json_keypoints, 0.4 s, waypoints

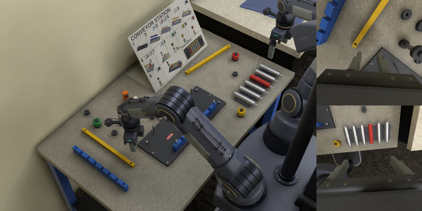R 281 -419 268, 0 0 -100, 0 -100 0, 110. L 516 241 86, 0 0 -100, 55 -84 0, 40. Base. Camera -188 850 1447, 43 -47 -77, -76 -65 -3
{"right": {"points": [281.0, -419.2, 387.7, 280.8, -354.0, 267.8, 280.8, -484.0, 267.6]}, "left": {"points": [516.8, 240.9, 206.3, 532.7, 215.9, 86.3, 500.1, 266.0, 86.4]}, "base": [0.0, 0.0, 0.000]}

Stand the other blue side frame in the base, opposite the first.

{"right": {"points": [281.0, -419.0, 387.7, 280.8, -353.8, 267.8, 280.8, -483.8, 267.7]}, "left": {"points": [573.1, 369.7, 198.3, 575.6, 339.8, 78.3, 570.6, 399.4, 78.2]}, "base": [0.1, 0.0, -0.001]}
